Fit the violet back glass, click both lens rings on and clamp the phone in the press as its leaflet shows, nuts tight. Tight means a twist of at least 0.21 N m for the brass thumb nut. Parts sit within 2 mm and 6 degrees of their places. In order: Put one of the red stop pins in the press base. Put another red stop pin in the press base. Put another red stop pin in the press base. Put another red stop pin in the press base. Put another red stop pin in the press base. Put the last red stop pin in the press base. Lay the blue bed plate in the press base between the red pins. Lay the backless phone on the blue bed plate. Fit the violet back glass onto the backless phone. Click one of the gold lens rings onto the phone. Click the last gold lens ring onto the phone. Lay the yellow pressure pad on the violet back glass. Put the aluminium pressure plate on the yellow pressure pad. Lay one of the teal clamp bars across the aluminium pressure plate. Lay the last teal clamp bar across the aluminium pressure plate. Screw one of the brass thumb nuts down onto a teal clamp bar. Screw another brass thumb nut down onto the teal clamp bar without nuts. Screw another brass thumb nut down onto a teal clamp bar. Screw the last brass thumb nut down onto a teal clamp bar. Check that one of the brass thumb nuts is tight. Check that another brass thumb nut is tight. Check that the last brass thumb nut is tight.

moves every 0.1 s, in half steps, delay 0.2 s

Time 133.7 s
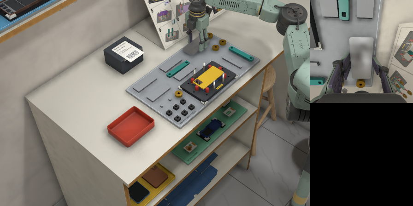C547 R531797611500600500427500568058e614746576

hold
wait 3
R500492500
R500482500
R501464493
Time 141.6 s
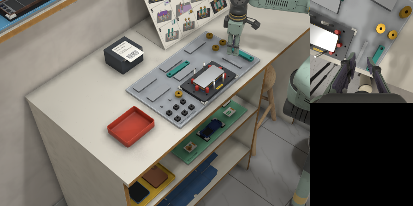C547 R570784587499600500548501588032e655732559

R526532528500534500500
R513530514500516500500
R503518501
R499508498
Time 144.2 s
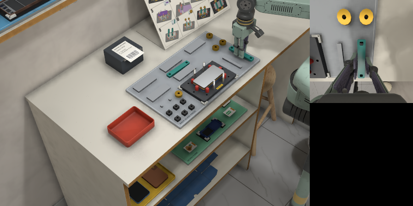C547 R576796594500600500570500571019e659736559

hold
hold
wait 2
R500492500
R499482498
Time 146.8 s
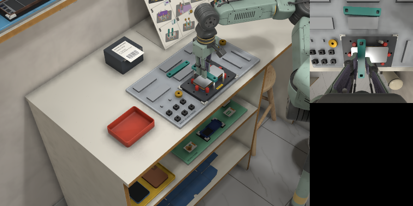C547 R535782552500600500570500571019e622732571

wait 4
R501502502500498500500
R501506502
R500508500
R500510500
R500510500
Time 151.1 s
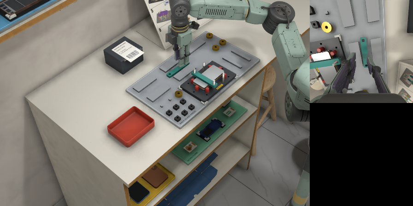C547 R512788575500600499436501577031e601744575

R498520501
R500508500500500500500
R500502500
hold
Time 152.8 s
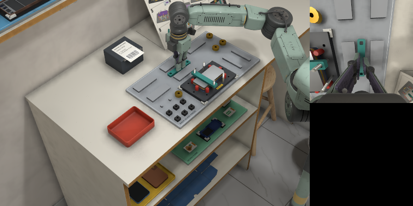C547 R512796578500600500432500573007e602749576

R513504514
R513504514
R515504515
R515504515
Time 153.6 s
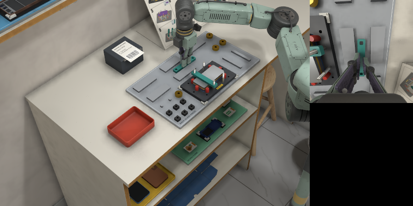C547 R518796583500600500432500573007e607750577

R514504516
R515504513
R515504515e515498500
R515504515e511494500
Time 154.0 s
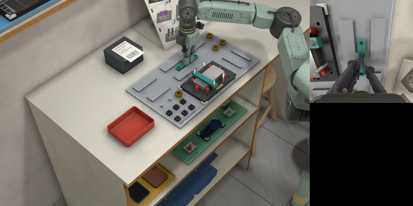C547 R521796586500600500432500573007e610750577

R515504515
R515504515
R514504516
hold
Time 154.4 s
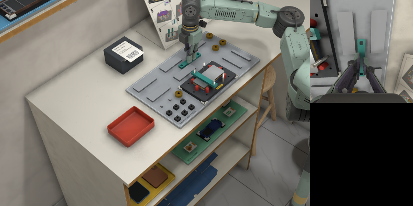C547 R523796589499600500432500573007e612749577

R504502505
R501498502
R501492502500500500525
R500484500
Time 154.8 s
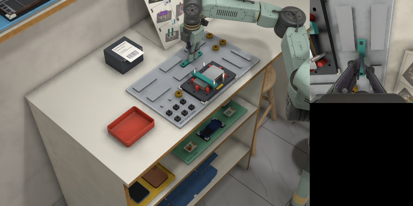C547 R525796590500600500432500573007e613750577

R500480500
R500486500
hold
hold
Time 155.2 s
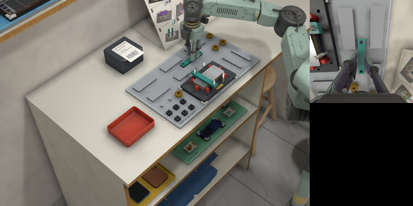C547 R525793590499600500432500573027e613749576

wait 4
R500508500
R500518500
R500522500
R500518500
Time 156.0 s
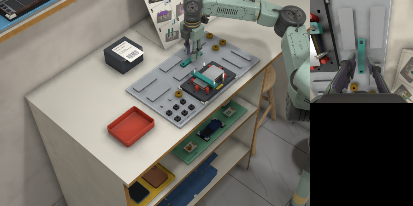C547 R525795590500600500432500573032e613749576

R500514500
R500510500
hold
hold
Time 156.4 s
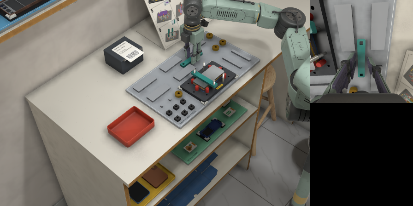C547 R525798590500600500432500573032e613751577

R500500500500500500481
hold
hold
hold
hold
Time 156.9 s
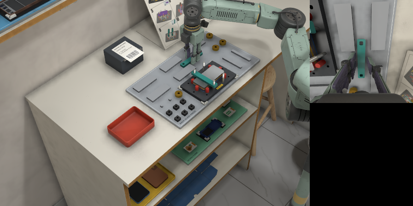C547 R525798590500600500432500573027e613751577

hold
R500500500500500500492
hold
hold
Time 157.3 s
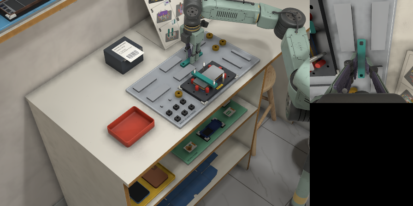C547 R525798590500600500432500573019e613751577

R500500500500500500504
hold
hold
hold
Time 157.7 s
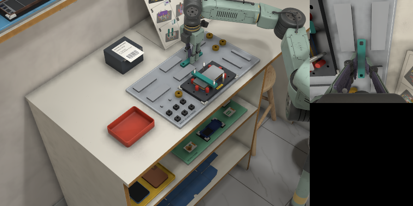C547 R525798590500600500432500573019e613751577

hold
R500492500e499486498
R502480499500498500500
R505458496500492500500
R508440488500480500500
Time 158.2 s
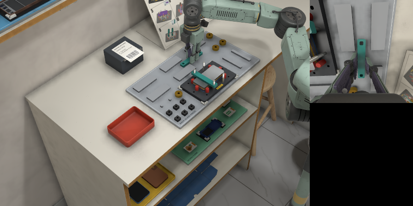C547 R525796590500600500431500573019e613749576

R518428472500456500500e515448489
R529428457499432498500e528442485
R536444447499418498500e532462488
R537466444497412499500e538470487
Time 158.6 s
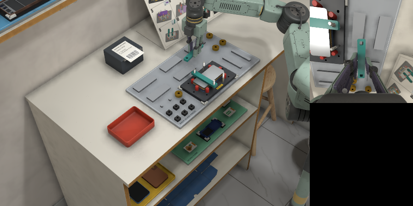C547 R529782585500600500413499549019e617740574

R537484446497412499500e539480489
R538492444498410501500e537502495
R537498444500410500500e538498492
R537502446499412498500e535494491
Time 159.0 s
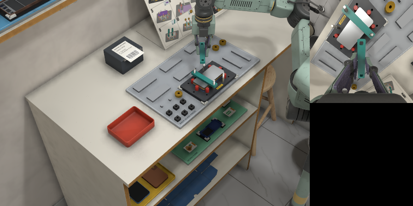C547 R536778575500600500400500496019e623736573

R536506447499416498500e529508496
R532512453497424499500e527510497
R518518472497454499500e519496494
R509520490e513492494
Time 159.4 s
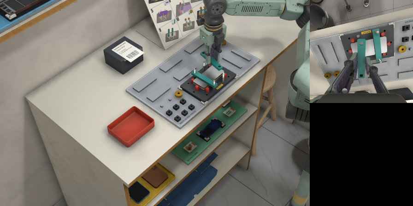C547 R544779563500600501425500434019e632737571

Re505496498
R498504501
hold
R500500500
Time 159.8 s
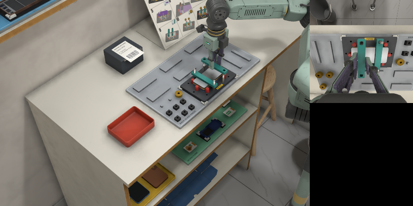C547 R545782561500600500430500429019e633736571

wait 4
R500502500500498500500
R500506500
R500508500
R500510500
R500510500
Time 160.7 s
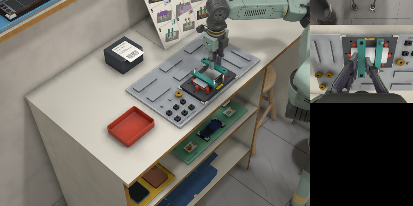C547 R545782562500600500431500428019e633737571

R500510500
R500510500
R500510500
R500510500e504498498
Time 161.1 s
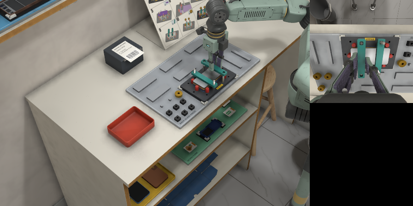C547 R545784562500600500431500428019e633738571

R500510500
R500510500
R500510500
R500510500
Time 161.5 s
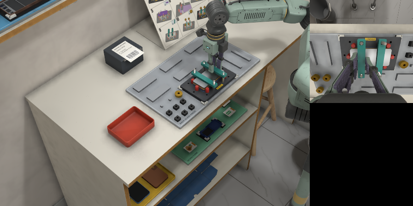C547 R545787562500600500431500428019e634738571

R500508500
R500510500
R500508500
hold
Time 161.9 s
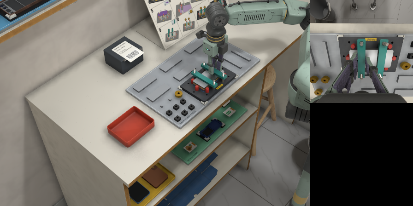C547 R545789562500600500431500428019e634740571

hold
R500502500500500500510
R500502500500500500507
hold
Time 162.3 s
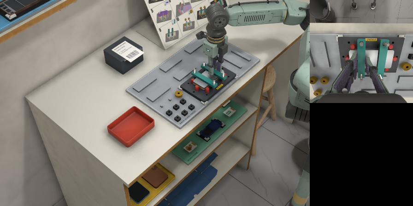C547 R545789562500600500431500428020e634740571

hold
R500492500
R500478500
R503472516500500500509
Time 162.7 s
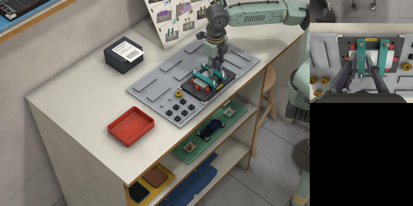C547 R545790562500600500431500428027e634740571

R507478545e507494497
R511488574e512500497
R515494592e510504498
R516500600e507512501
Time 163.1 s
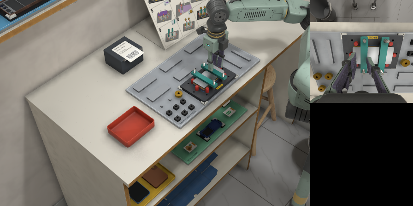C547 R546785568500600500431500428034e635739571

R516500605e503514503
R516502600e495510504
R515508598e489508505
R512518587e492514506
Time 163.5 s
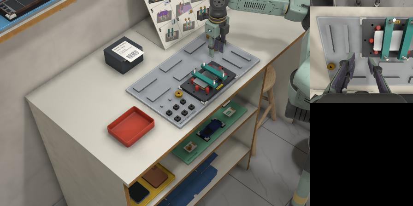C547 R549784589500600499430499428036e635741571

R510534561e494522507
R505538537e500520504
R502532514
R499518503
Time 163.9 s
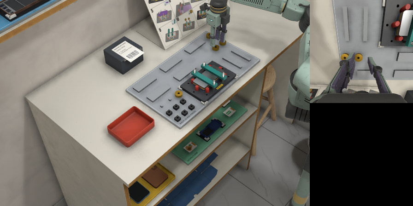C547 R551789605500600499431499428036e634745573

hold
R500502500
hold
hold
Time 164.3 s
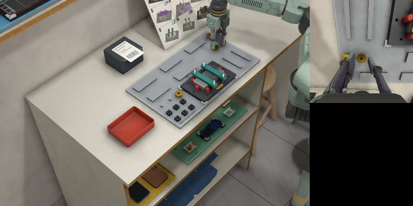C547 R551793606500600500431500428036e634746573

hold
R498512501
R498524501500502500500
R498526501
R500516500
hold
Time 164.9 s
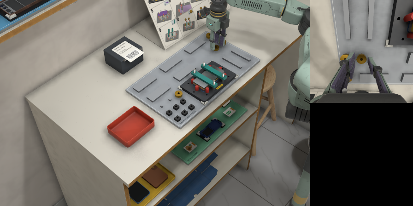C547 R551796606500600500430500429036e634748573

R500502500
R500500500500500500487
hold
hold
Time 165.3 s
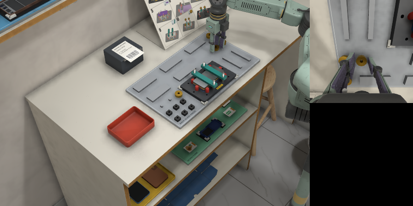C547 R551797606500600500430500429036e634749573

hold
hold
R501500502500500500493
R500500500500500500504
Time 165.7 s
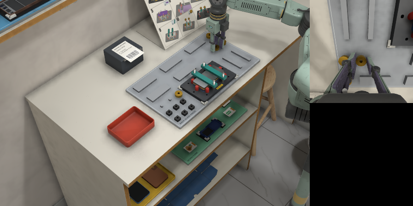C547 R551797606500600500430500429028e634749573

R500500500
hold
hold
hold
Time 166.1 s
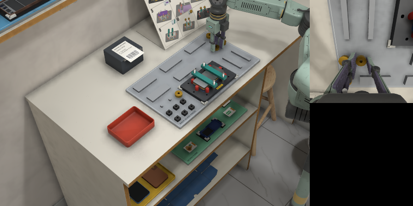C547 R551797606500600500430500429028e634749573

hold
R500484500
R499468498e498478496
R496444491500496500500e496468495
R490430478500492500500e493464494
R481428456500486500500e487462495
R473438433499480498500e487468495
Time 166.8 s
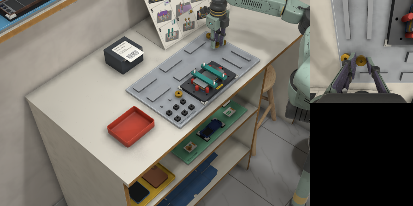C547 R551789605500600500431500427028e633743572

R466458419500474500500e482478499
R459474409500472500500e478486501
R459490407497472499500e473490503
R462500410497472499500e474498505
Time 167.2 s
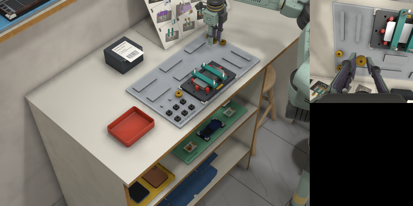C547 R545778590500600501443500418028e630738572

R468506422498474501500e474500505
R475512443498480501500e483506505
R485516467
R494520487
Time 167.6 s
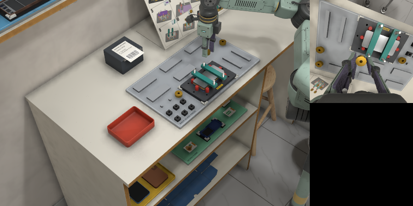C547 R537778573500600500460500408028e625737573

R499514498500500500500
hold
hold
hold
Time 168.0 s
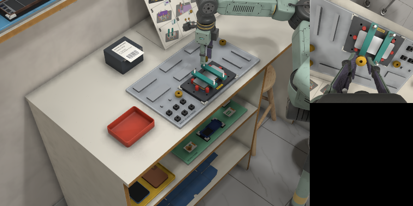C547 R536781570500600500462500407028e624739573

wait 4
R500502500
R500506500
R499510498
R499510498
R500510500
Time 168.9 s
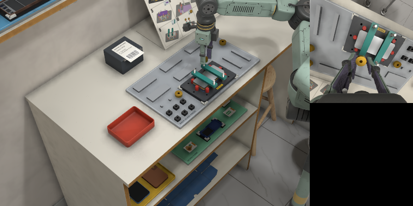C547 R536782570500600500462500407028e624740573

R500512500
R500512500
R500508500
R500504500
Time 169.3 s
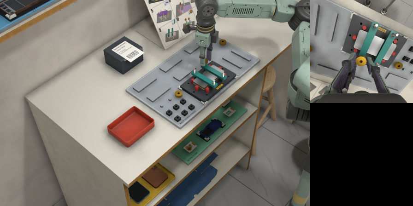C547 R536784570500600500462500407028e624741574

hold
hold
R500500500500548500500e508482494
R500500500501594502500
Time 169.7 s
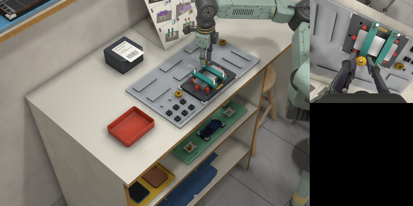C547 R536785570500600500462500407028e624741574

R500500500501618502500e510462487
R500500500500618500500
R500500500500618500500e502456484
R501500502500616500500e500476491
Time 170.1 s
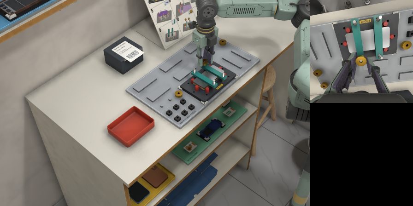C547 R536785570500600500409500458028e626734572

R501500502500620500500e498490496
R501500502500618500500e497508503
R501500502500616500500
R501500502500616500500e499494498
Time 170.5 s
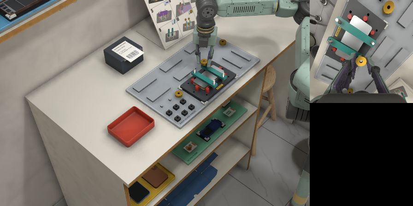C547 R536785570500600500405500532028e626731570

R501500502500620500500e498502501
R501500502500620500500
R501500502500618500500e498502501
R503500501502620499500
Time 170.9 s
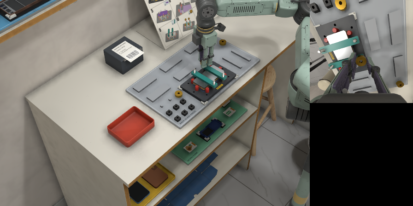C547 R536785570500600500470500595028e626731570

R503500501500618500500e499508503
R503500501500618500500
R502500499500618500500e498504501
R502500499500618500500
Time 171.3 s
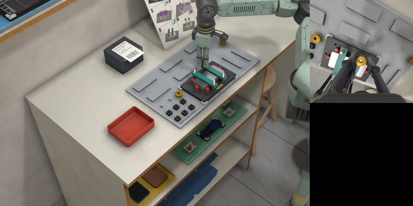C547 R536785570500600500544500590028e626731570

R502500499500618500500e500498500
R502500499502620499500e498500501
R502500499500620500500e499506503
R502500499500618500500e500502500
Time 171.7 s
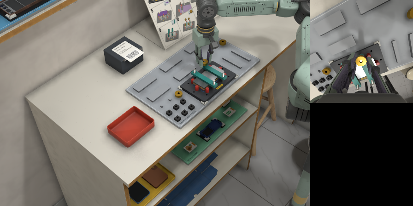C547 R536785570500600500599500516028e626731570

R502500499500618500500
R502500499500616500500e498502501
R500500500500618500500
R500500500500610500500
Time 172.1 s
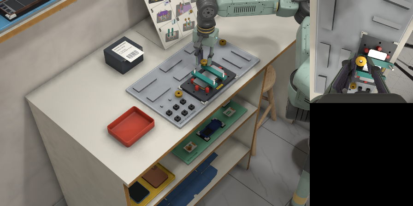C547 R536785570500600500583500445028e627730570

R500500500500570500500
R500500500500526500500
hold
hold
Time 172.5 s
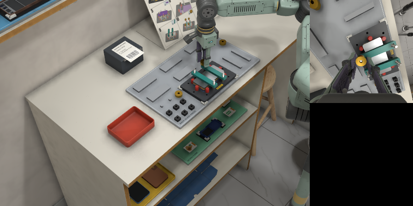C547 R536785570500600500534500406028e627728569

R500500500500450500510
R500500500500402500507e497532512
R500500500500378500500
R500500500500376500500e493538514
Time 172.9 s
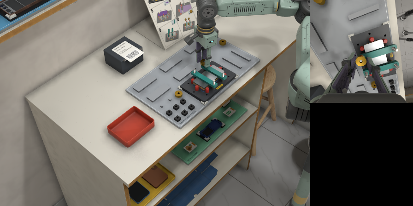C547 R536785570500600500564500423034e626732571

R498500501500374500500
R501500502500374500500e492536512
R501500502500378500500e494516505
R500500500502376499500e496498500
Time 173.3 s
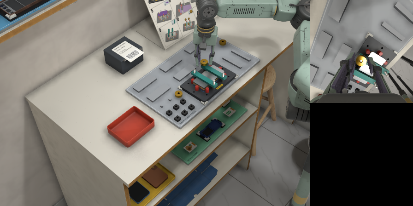C547 R536785570500600500600500502035e625740573

R498500501502378499500e495506502
R498500501500376500500e497496499
R500502500499376498500e500500500
R500500500500378500500e498504501
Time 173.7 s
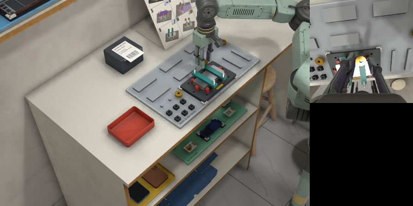C547 R536785570500600500569500572035e625741574

R500500500500376500500e500500500
R500500500500378500500e498504501
R499500498500376500500e497496499
R497500499500376500500e500498500
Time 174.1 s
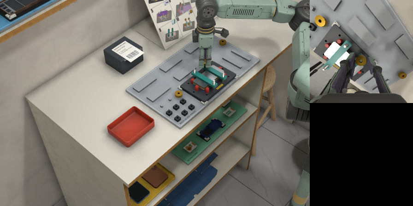C547 R536785570500600500477500597035e625741574

R500500500500376500500e499492498
R500500500500376500500e502498499
R500500500500376500500e501508502
R500500500500374500500e502498499
